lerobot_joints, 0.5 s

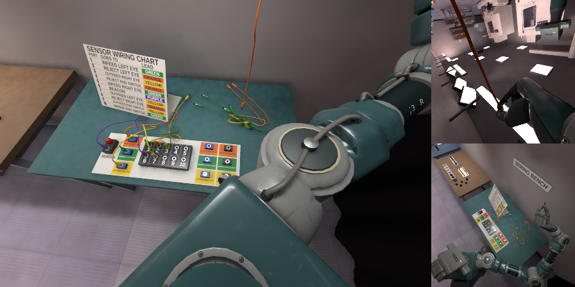R joints 78 107 -45 85 22 65 -4, 353 -473 788, 73 18 66, -21 98 -4, 3, tips 13 33 125, 16 57 126, 7 45 62, -10 43 56, -22 42 51. Torso joints 828. Base. Head -44 64. Camera 95 -50 668, 32 -30 -90, -70 -72 0
{"j1.pos": 77.9, "j2.pos": 106.8, "j3.pos": -44.8, "j4.pos": 85.0, "j5.pos": 21.6, "j6.pos": 65.0, "j7.pos": -4.1, "grip.pos": 3, "thumb_x.pos": 13.3, "thumb_y.pos": 33.1, "thumb_z.pos": 124.6, "index_x.pos": 15.8, "index_y.pos": 57.2, "index_z.pos": 126.2, "middle_x.pos": 6.8, "middle_y.pos": 45.5, "middle_z.pos": 62.1, "ring_x.pos": -9.9, "ring_y.pos": 42.7, "ring_z.pos": 55.8, "little_x.pos": -21.6, "little_y.pos": 42.2, "little_z.pos": 50.8, "t1.pos": 828.2, "forward.pos": 0.0, "left.pos": 0.0, "turn_left.pos": 0.0, "pan.pos": -44.1, "tilt.pos": 63.9}

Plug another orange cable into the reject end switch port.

{"j1.pos": 77.9, "j2.pos": 106.8, "j3.pos": -44.8, "j4.pos": 84.9, "j5.pos": 21.5, "j6.pos": 65.0, "j7.pos": -4.1, "grip.pos": 0, "thumb_x.pos": 15.7, "thumb_y.pos": 47.3, "thumb_z.pos": 120.4, "index_x.pos": 17.8, "index_y.pos": 42.8, "index_z.pos": 121.9, "middle_x.pos": 6.8, "middle_y.pos": 45.5, "middle_z.pos": 62.0, "ring_x.pos": -10.0, "ring_y.pos": 42.8, "ring_z.pos": 55.4, "little_x.pos": -21.2, "little_y.pos": 42.3, "little_z.pos": 50.8, "t1.pos": 828.2, "forward.pos": 0.0, "left.pos": 0.1, "turn_left.pos": 0.0, "pan.pos": -44.0, "tilt.pos": 63.8}
